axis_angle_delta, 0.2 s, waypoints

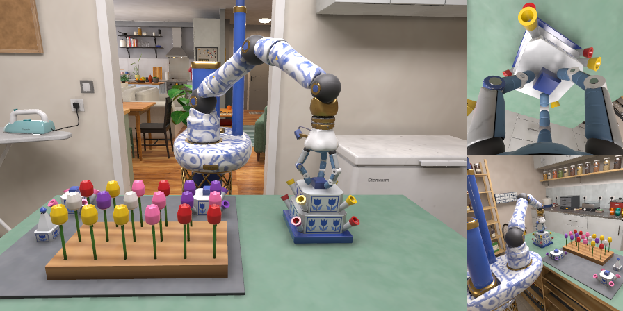R 532 354 157, 0 3 -100, 0 100 3, 45, tips 0 -28 145, 28 14 146, -28 15 146. Base. Camera 1293 88 452, -96 3 -28, 3 100 1

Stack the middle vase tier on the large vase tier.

position: -0.2 -0.5 1.9; gripper: 5.3; thumb: 0.0 -0.6 0.1; index: 0.2 0.3 0.1; middle: -0.2 0.3 0.1
base: 0.0 0.0 0.0
